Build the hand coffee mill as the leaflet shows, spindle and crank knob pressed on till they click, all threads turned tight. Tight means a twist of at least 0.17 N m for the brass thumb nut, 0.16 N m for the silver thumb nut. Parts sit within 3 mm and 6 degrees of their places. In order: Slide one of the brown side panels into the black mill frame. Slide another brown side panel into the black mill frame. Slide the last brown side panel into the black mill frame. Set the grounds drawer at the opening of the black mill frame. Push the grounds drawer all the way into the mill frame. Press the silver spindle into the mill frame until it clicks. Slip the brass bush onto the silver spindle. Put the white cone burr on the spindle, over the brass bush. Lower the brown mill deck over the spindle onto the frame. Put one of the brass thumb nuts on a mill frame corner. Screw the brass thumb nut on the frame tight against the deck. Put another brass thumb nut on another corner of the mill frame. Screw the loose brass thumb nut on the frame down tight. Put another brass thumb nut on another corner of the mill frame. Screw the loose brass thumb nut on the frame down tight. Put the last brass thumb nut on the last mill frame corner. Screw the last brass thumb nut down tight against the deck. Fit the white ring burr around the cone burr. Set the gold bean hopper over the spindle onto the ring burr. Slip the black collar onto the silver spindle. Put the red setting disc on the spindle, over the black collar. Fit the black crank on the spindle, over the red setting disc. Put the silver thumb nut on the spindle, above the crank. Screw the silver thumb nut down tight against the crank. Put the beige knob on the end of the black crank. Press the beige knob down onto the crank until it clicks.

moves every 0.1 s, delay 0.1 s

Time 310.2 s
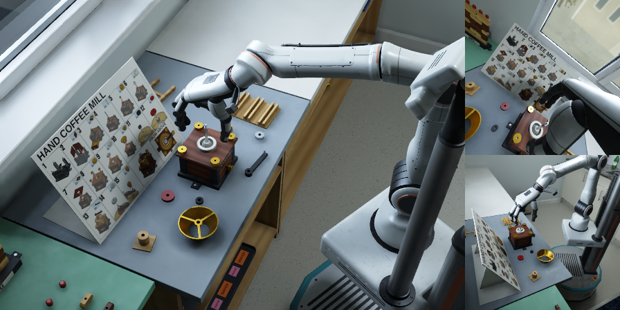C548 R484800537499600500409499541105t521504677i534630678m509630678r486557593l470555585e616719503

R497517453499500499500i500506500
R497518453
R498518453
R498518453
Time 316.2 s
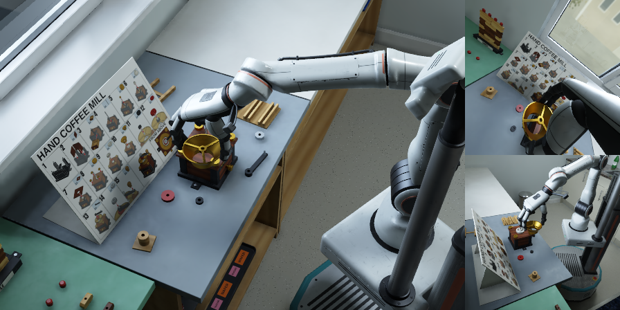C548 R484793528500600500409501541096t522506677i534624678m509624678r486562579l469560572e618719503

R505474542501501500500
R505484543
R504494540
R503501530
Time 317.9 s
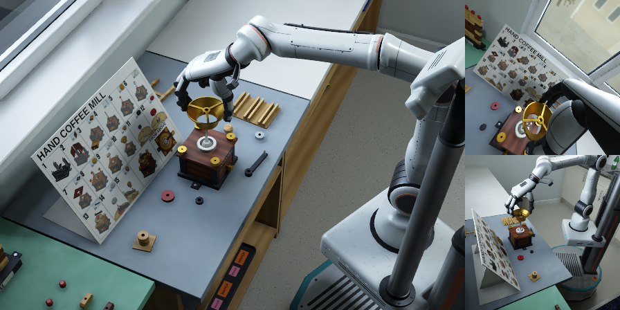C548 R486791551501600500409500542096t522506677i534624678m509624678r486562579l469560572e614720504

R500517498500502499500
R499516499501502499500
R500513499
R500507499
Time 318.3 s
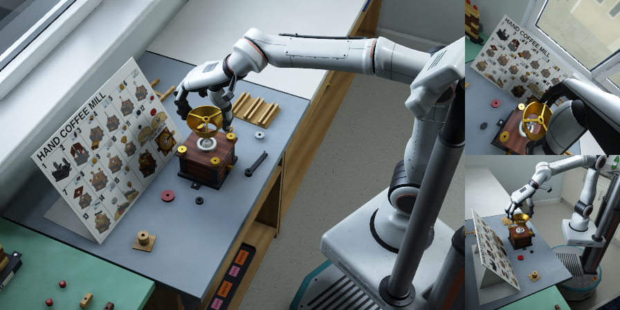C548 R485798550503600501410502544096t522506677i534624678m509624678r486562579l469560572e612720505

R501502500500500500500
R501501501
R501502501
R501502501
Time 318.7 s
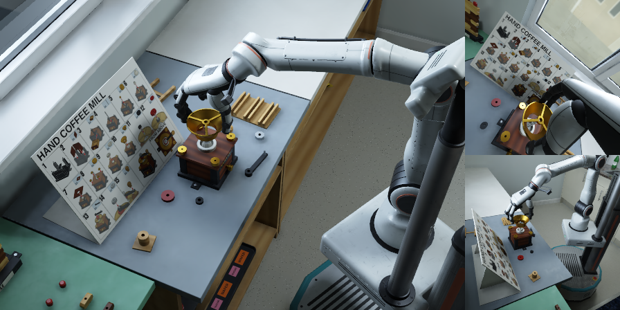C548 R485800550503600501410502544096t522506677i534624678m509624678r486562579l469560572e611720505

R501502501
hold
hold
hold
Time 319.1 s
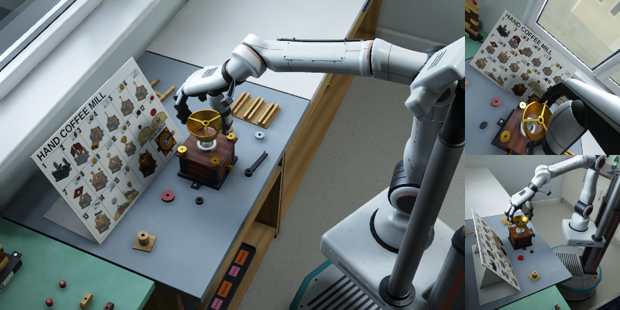C548 R485801551503600501410502544096t522506677i534624678m509624678r486562579l469560572e611720505

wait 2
R501506500
R501514500
R501521500
R501521500
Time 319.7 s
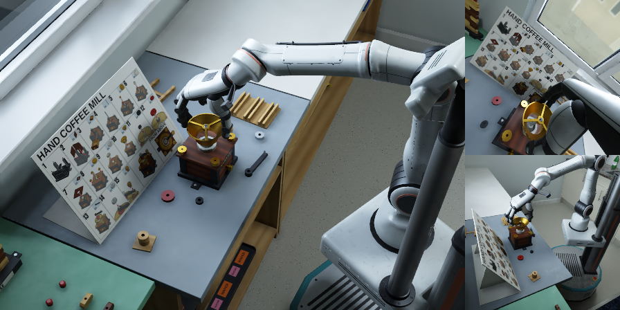C548 R485807551503600501410502544096t522506677i534624678m509624678r486562579l469560572e610720505

R501517500
R501510500t501510500i499495500m500495499
R501504500t500503500i500498500m500498500
Rt500499500i500501500m500501500
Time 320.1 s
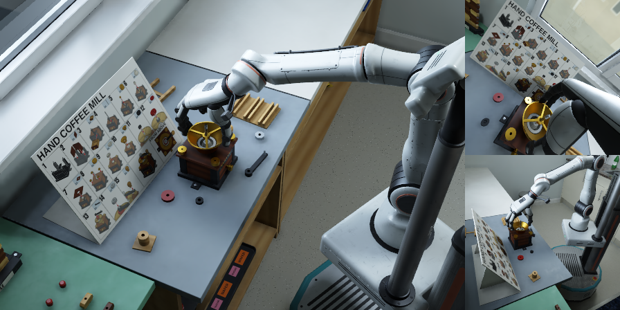C548 R485812551503600501410502544097t522506676i534624678m509624678r486562579l469560572e609720506

Rt500499500i500502500m500502500
Rt500499500i500502500m500502500
Rt500498500i500503500m500503500
Rt500495500i500507500m500506500r500499502l500499502
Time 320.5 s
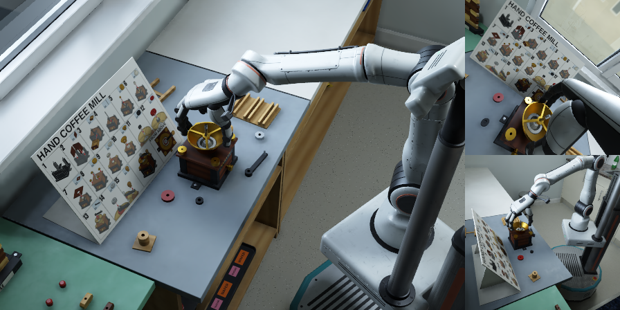C548 R485812551503600501410502544102t522504676i534627678m509627678r486562579l469560572e609720506

Rt500495500i500507500m500506500
Rt500497500r500497508l501497507
Rr500498505l502496506
Rr500498509l501498507
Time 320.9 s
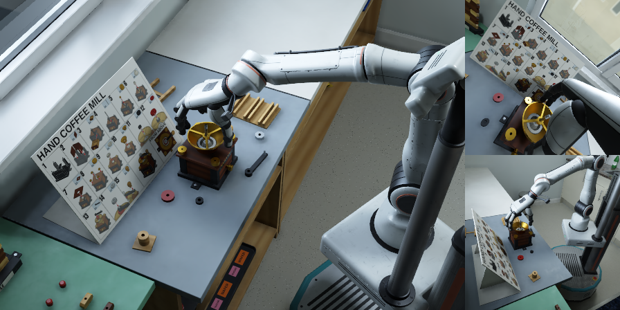C548 R485812551503600501410502544113t522499676i534633678m509633678r486559586l469556578e609720506

Rt500501500r500499507l501500505
Rr500498504l500501504
Rr500500502l501500502
Rr500500501
R501498500l500499501
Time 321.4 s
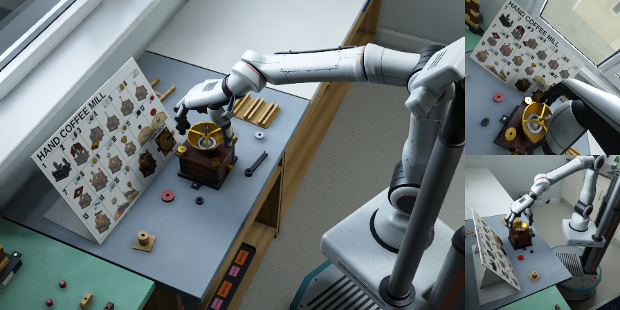C548 R485812551503600501410502544112t522500676i534633678m509633678r486557593l470556584e609720506

R501491500l500500501
R501482500
R501470500
R501464500
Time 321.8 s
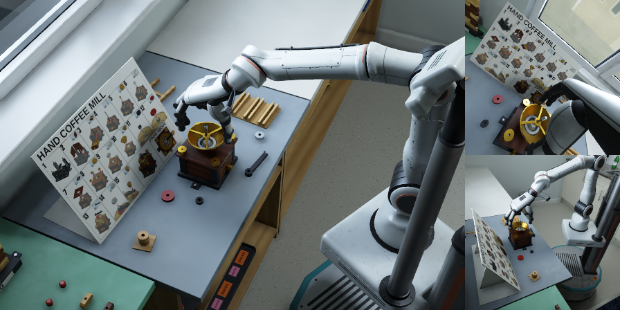C548 R485805550503600501410502544112t522500676i534633678m509633678r486557593l470556585e611720505

R501468500
R501478500
R501489500
hold
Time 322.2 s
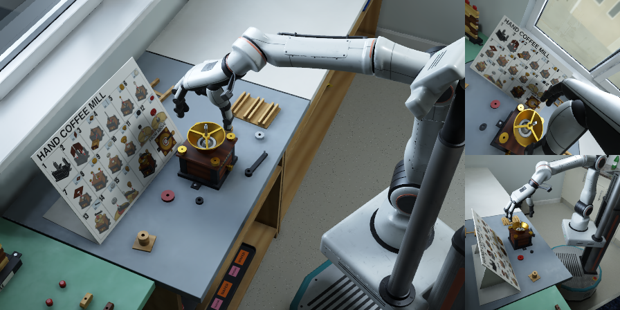C548 R485795550502600501410502544112t522500676i534633678m509633678r486557593l470556585e612720505

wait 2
Rt500498500i498502500m499492499
Rt500494500i494507500m498462487
Rt500489500i491512500m498442462
Rt500488499i491511498m500446444
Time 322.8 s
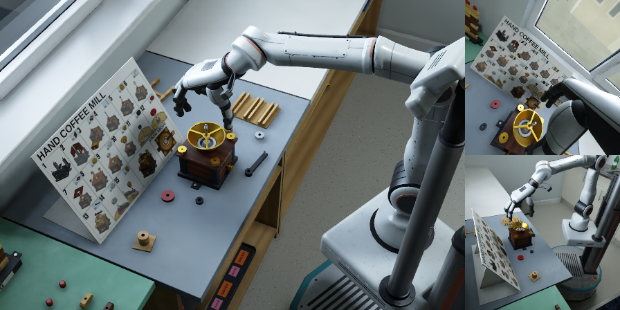C548 R485795550503600501410502544105t521495676i530639678m507604669r486557593l470556585e612720505

Rt500492499i494506499m503471447
hold
Ri499501500
Rm500500496
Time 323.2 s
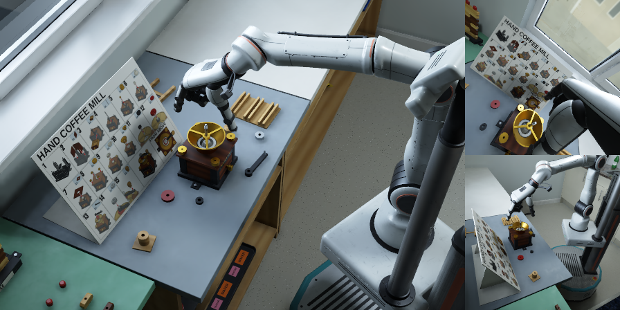C548 R485795550503600501410502544099t521485675i522648676m509562608r486557593l470556585e612720505

Rm500500498
R501499500t500507501i500497501
R500499496t500513501i499492502
R500499492t500515501i500489502
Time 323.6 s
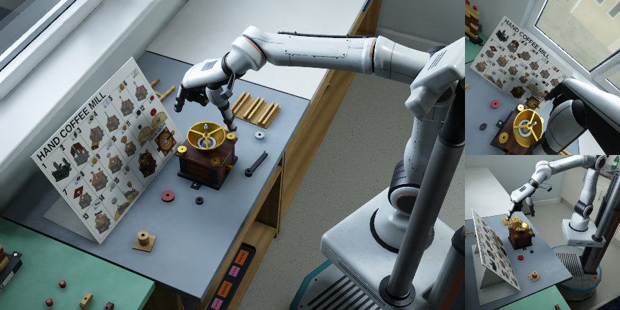C548 R484795550503600501410502544090t522492676i522645677m509562606r486557593l470556585e612720505

R499499485500499500500t500512500i500490501
R497499478500498500500t500512500i500489500
R496499471501496500500t500513500i500490500
R496499466501494500500t500514500i500490499
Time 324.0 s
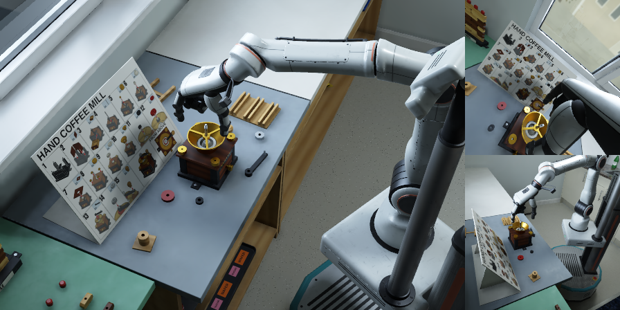C548 R483795541503600502409502541065t522509677i522629678m509562606r486557593l470556585e613720504

R495499463501492499500t500511499i500490499
R495501464502490499500t500509495i500489500
R496506468502488500500t500508489i500487493
R497511474501487500500t501509484i500487488
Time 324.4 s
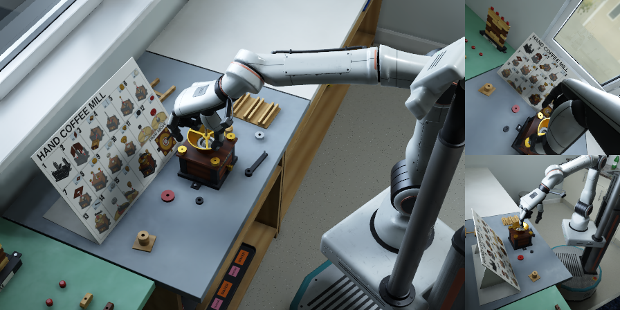C548 R481796525503600506404501528042t522524671i522613676m509562606r486557593l470556585e614720503

R498517483501487500500t500504491i501489481
R499522490502487500500t501505490i502490486
R501526495502487500500t502509493i502491492
R502528499502487501500t502511494i500501502m500500499l500500499
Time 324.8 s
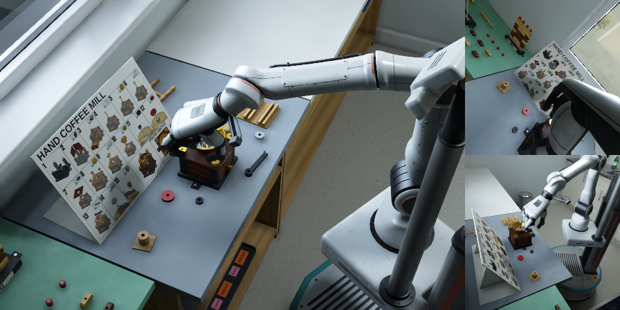C548 R480805519502599511400502508025t524533656i524598657m509562606r486557593l470556585e613720504

R502529501502487501500t501510497i499501503m500500496r500500497l500500497
R501529501502487501500t499497500i500497499m499500500r500500501l501500500
R501529501502487501500t499496501i500498497m500500501
R502528501502488501500t500498501i500500498m500500502
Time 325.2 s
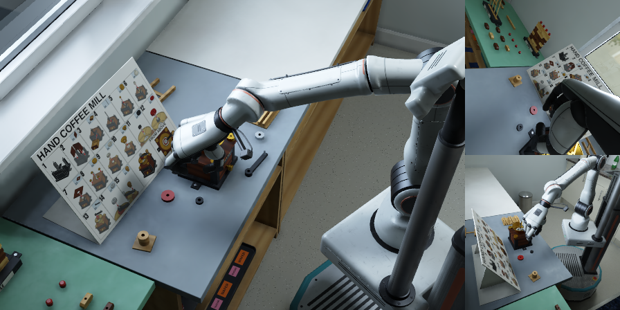C548 R480818519499599515401501487021t524537655i524597657m508562605r486557594l470556584e609720504

R502524501501490501500t501500500i500498499
R501520501501491501500t501503499i501494499m500500499r500500498l500500499
R502517501501494501500t500501500i500498500m500500501r499500500l499500500
R502513500500497501500t500503499i500499499m500500499r500500499l500500499
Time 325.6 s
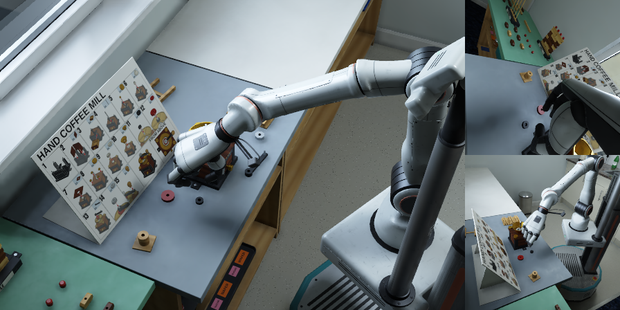C548 R480828520496598517403501474018t524539654i524594656m509562605r486557593l470556584e606720505

R501508500t499500500i500501500m500500501r500500501l500500501
R501504500
R501502500t500499501
hold
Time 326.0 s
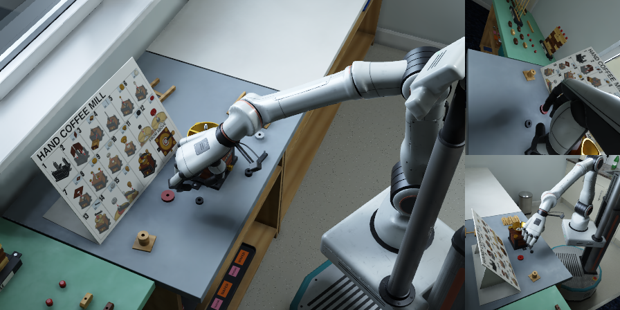C548 R480831520495599516404500473018t524539654i524595656m509562605r486557594l469556585e604720505

hold
R500499500
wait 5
R501507501
R501515501
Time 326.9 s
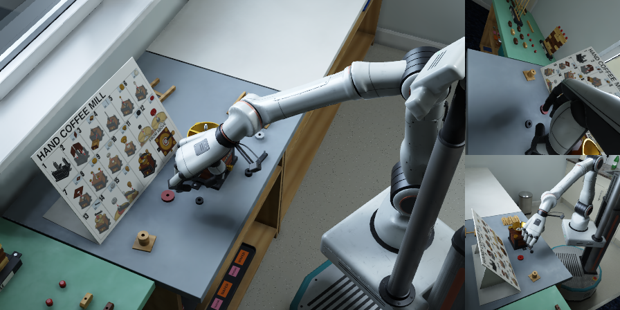C548 R480831520495599517404500473018t524539655i524595656m509562605r486557594l469556585e604720506

R502526502
R502531502
R501528501
R501519501
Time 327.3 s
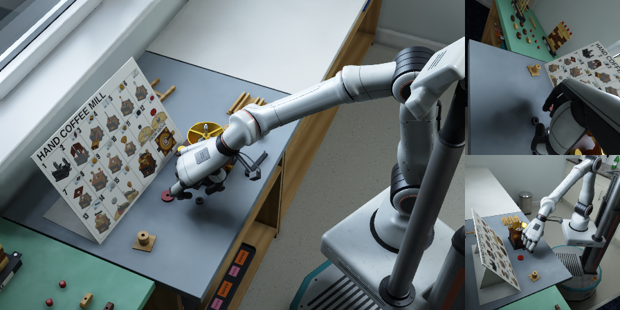C548 R480843520496599516404500473018t524539655i524595656m509562606r486557594l469556585e597722507

R502509500
R501501500
hold
hold
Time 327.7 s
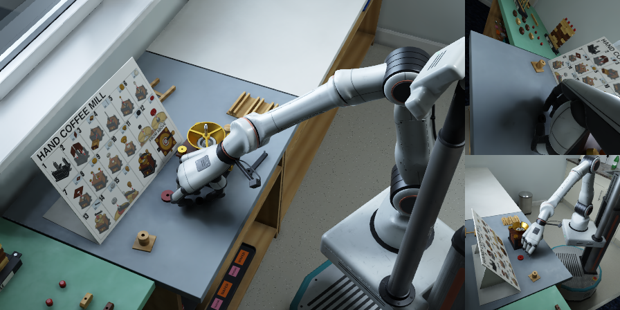C548 R480847520495599517404500473018t524539655i524595656m509562606r486557594l469556585e596722507

R501499500
R501501500
R501503500501499500500
R501504500
R501499500500500500500
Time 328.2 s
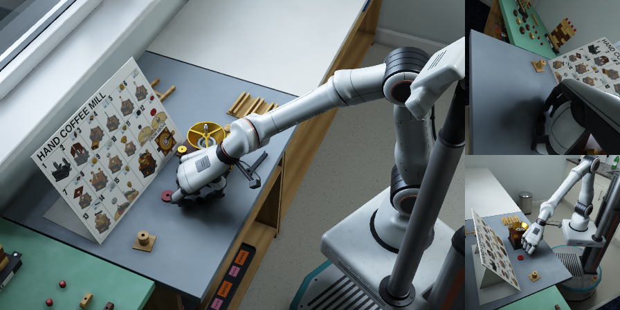C548 R480847520495598517404500472018t524539655i524594656m509562606r486557594l469556585e595722507

hold
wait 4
Rt500503500i500498501
Rt500505500i500496501
R502500499t500505500i500495500
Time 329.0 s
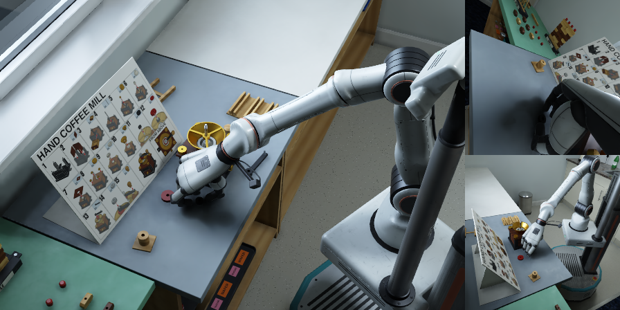C548 R480847520495598517404500473015t524541655i524593657m509562606r486557594l469556585e596722507

Ri500495500
R501500500i501495500
Rt500501500i500495500
Rt500502500i501495500
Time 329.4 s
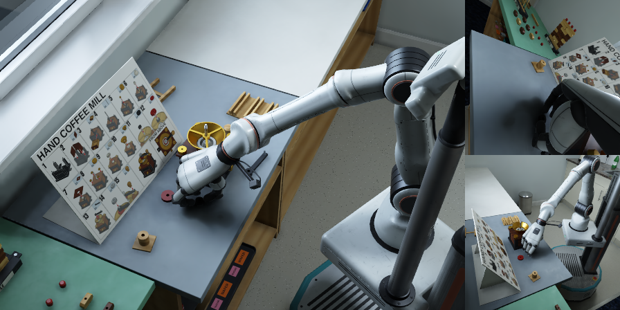C548 R480847520495598517404500473009t524545655i525588657m509562605r486557594l469556585e596722507

Rt500503500i500495500
Rt500504500i500495500
Rt500504499i500495500
Rt500500499i500499499r500500499l501500499
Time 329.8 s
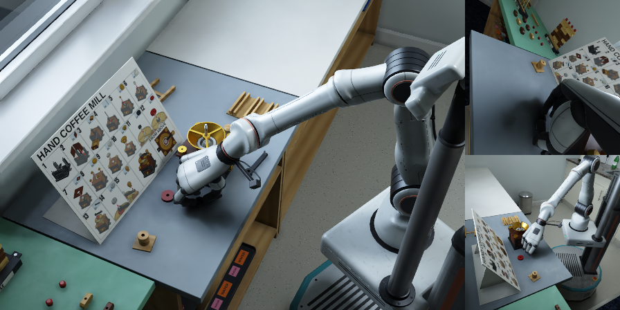C548 R480847520495598517404500473004t524547656i525584657m509562605r486557594l469556585e596722507

Rt501502498i501497498m500500497r500501497l501500497
Rt501503498m500499495r500500496l501500496
Rt501504499i501496499r500500496l501500496
Rt500503499i500497500m500500495r500500496l500501496
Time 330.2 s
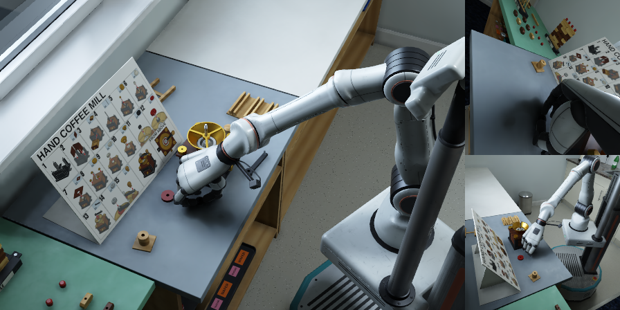C548 R480847520495598517404500473004t524547655i526583656m509561601r486557590l470556581e596722507

Rm500500496r500500496
Rt501504499i500497499m500500496r499501496l500501497
R501499500t501504498m500501497l500501497
R501493500m500501497r500501498
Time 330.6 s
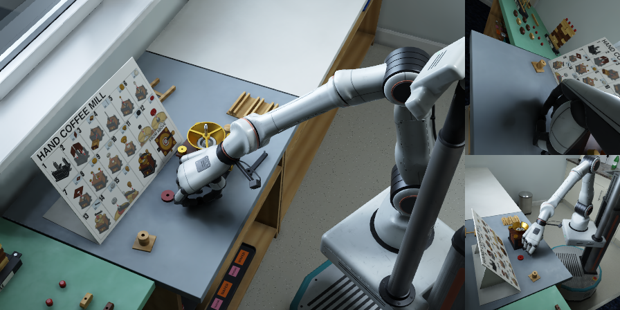C548 R480847520495598517404500473004t524546655i526583657m509561596r486558585l469557577e596722507

R501485498m500501497r500502498
R502471493t500503499i500498499m500501499
R503461488
R504454487
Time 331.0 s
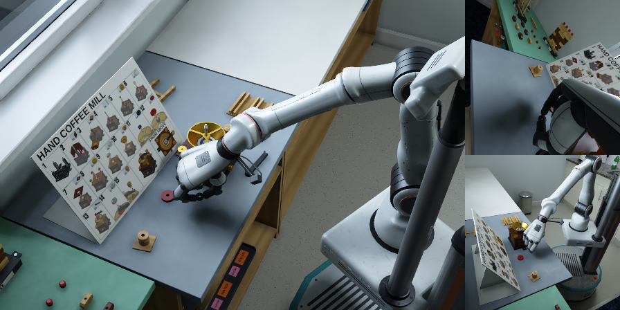C548 R481836517495598517404500473005t524547655i525583657m509563594r486559583l469558576e603721505

R504452490499501500500t501504498i501497498
R504454504498505499500t501505498i501496498m500500498r500501498l500501499
R504459521496509498500m500501497r500501497l500501498
R504464535494512498500t501506498i501495498m500501497l500501498
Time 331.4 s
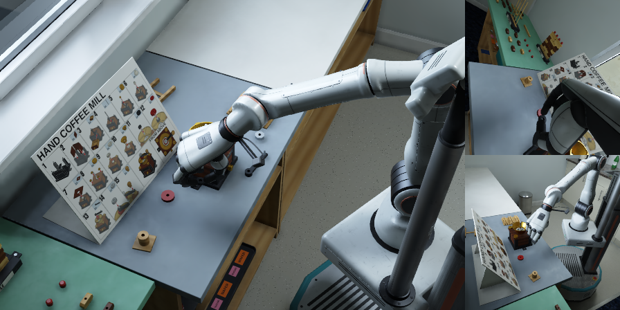C548 R482817518497599515402500479005t524547655i526583656m509563592r486560582l469559574e612720504

R504467543494514499500m500501498r499501498l500501498
R505469546495514499500t501507498i501494498
R505470546495514499500m500500499
R504471543495513500500
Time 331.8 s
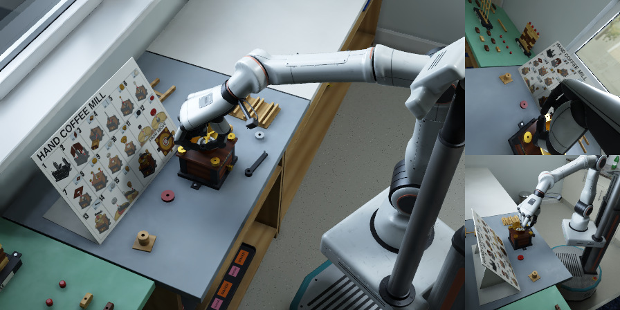C548 R484803537500600505400500500005t525547655i526583657m509564590r485561580l468560573e613720504

R504473540495512500500
R504482530497510500500
R503490520499507500500
R502497510500503500500
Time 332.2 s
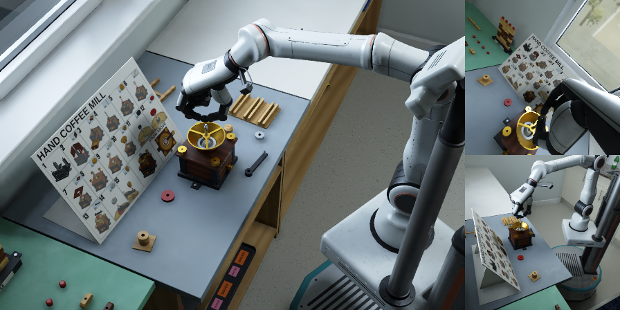C548 R485795550500600499401500515005t525547655i526583657m509564589r485561580l468560573e611720506

R501501503t500505498i500495498r500501499
R501502501t500504498i500496498
R501501500t500503498i500497498m500499502r500499501l501499501
Rm500499503r500499503l501499502
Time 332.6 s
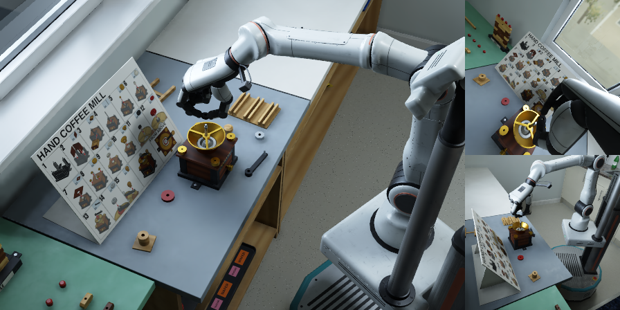C548 R485796551500600500401500516005t524547655i525583657m509564590r486561580l468559573e611720506

Rm500499504r500499503l501499503
Rr500499503
hold
hold
R501505500
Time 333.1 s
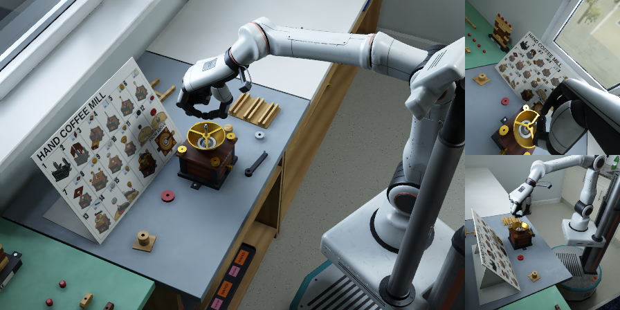C548 R485796550500600500401500516004t524547655i525583657m509562594r486559584l469558576e611720506

R502511499
R502514499500500499500
R502512499m500500501l501499501
R500509500
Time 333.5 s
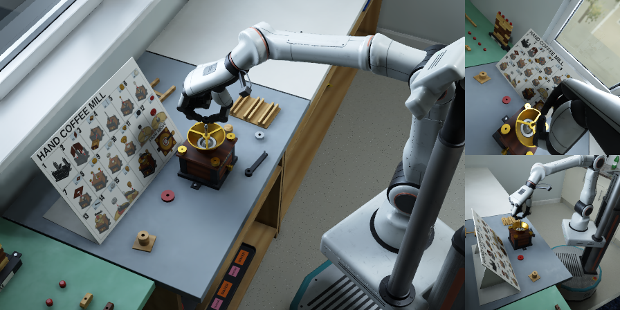C548 R485801550501600500401501516004t524547655i525583657m509562594r486559584l469558576e610720506

R500506501
R500504502
R500503501
R501502500
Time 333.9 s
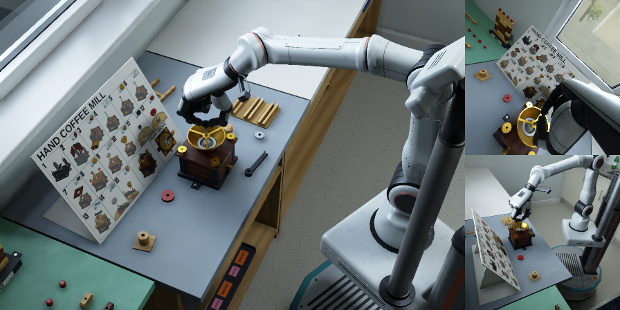C548 R484804551501600500401501516004t524547655i525583657m509562594r486559584l469557576e609720507

hold
hold
hold
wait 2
R501505500
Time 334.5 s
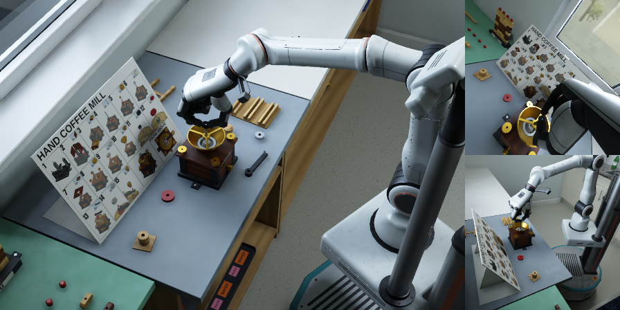C548 R484804550501600500401501516004t524547655i526583656m509562594r486559584l469557576e609720507

R501511500
R501516500
R501516500
R501513500
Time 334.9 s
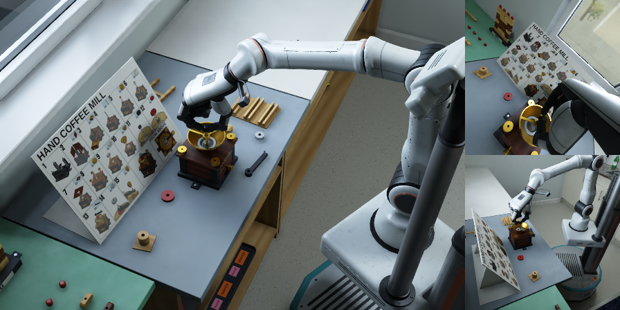C548 R484810550501600500401501516004t524547655i526583656m509562594r486559584l469557576e608720507

R501507500t500503499i500498499
R501503500t500501500i500499500
R501501500t500499500i500501500
Rt500498500i500502500
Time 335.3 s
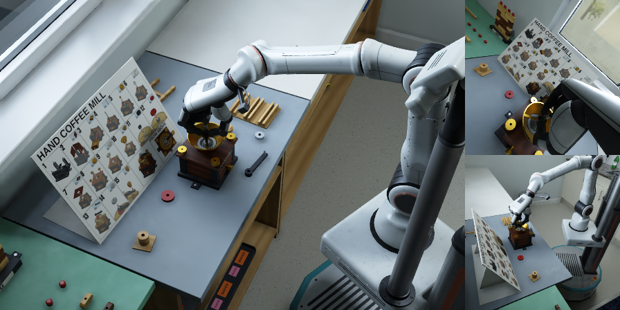C548 R484813550501600500401501516004t524547655i525583657m509562594r486559584l469557576e607720508

Rt500497500i500503500
Rt500493500i499508500m500500503r500500503l500499502
Rt500496500m500499508r500501505l500500504
Ri499505500m500500508r500501505l500500504
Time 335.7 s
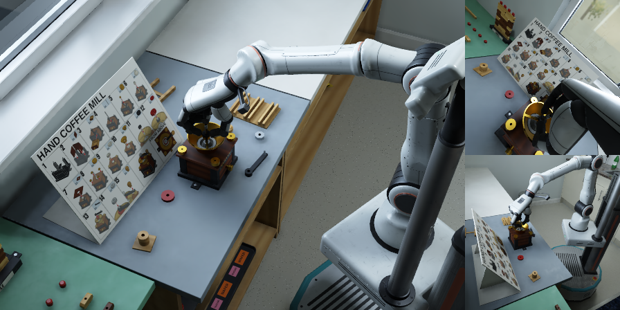C548 R484813550501600500401501516013t524542655i525589657m509562597r486559586l469557578e607720508

Rm500500506r500500503l500500504
Rm500500504r500499502
Rm499500504r500499502l501500502
Rr500499502l501499501
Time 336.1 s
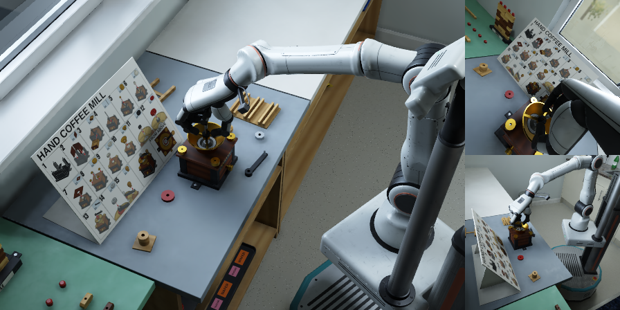C548 R484813550501600500401501516015t524541655i524592657m509562604r486559591l469557583e607720508

Rr500499502l501499501
Rr500499502l501499501
hold
R501498500m500501501
R501492500
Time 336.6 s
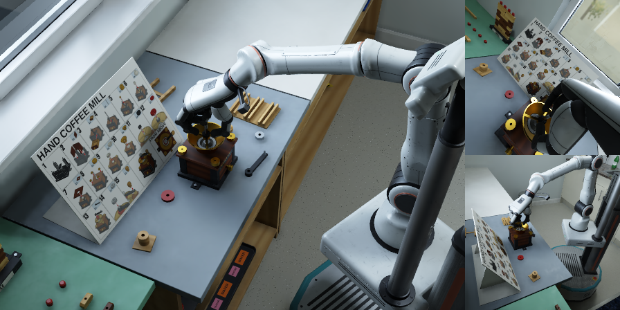C548 R484813550501600500401501516015t524541655i524593657m508562606r486557593l470555584e607720508

R501485500
R501475499m500500499
R499470497500499500500t500497500i500502500
R491475490500497500500t499492500i499508500
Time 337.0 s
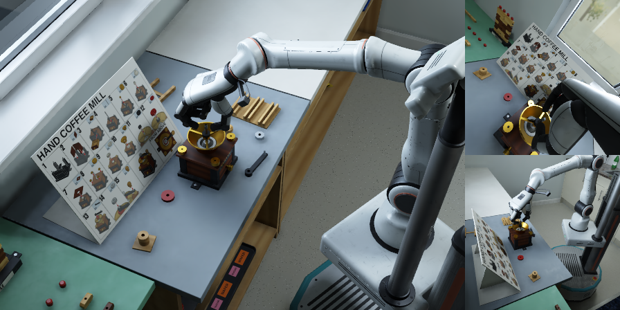C548 R484803550500600500401500515016t524540655i524593657m509562606r486557593l470555584e609720507

R483487482500495500500t499491500
R475499474500493500500i499506500
R470507469500491500500
R472519470499492501500
